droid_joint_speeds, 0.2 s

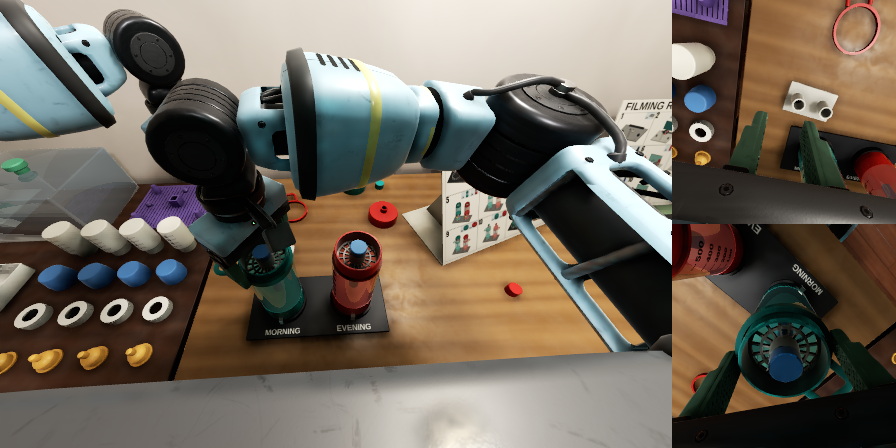R joints 121 -3 -85 95 98 -94 43, 368 99 205, 0 -1 -100, -82 57 0, 85. L joints 129 39 -97 91 102 -93 -129, 539 217 232, 0 0 -100, -1 -100 0, 33. Torso joints 433. Base. Camera 176 -4 518, 63 -4 -77, -6 -100 0

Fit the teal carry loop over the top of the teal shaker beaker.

[-0.01, 0.00, -0.01, 0.01, -0.01, 0.00, -0.04, 0.11, 0.00, 0.00, 0.00, 0.00, 0.00, 0.00, 0.00, 0.70, 0.000, 0.000, 0.000, 0.00]
